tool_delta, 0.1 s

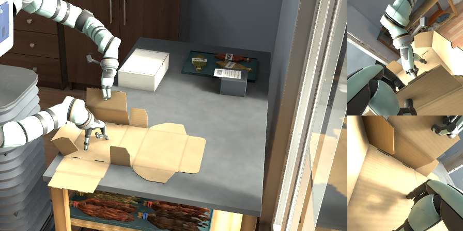R -229 970 1412, 1 100 0, 71 -1 70, 57, tips 10 -9 104, 10 84 105, 5 37 59. L -206 866 1529, 1 100 -5, -9 5 99, 2, tips 13 -25 92, 17 -38 89, 5 -40 54. Base. Camera 982, 2 51 86, 100 -4 0

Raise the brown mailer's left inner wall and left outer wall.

R500498510501500500485t502505502i502498501m500500500 L497505490503501500502t500500499i500497501m500501498 B500500500
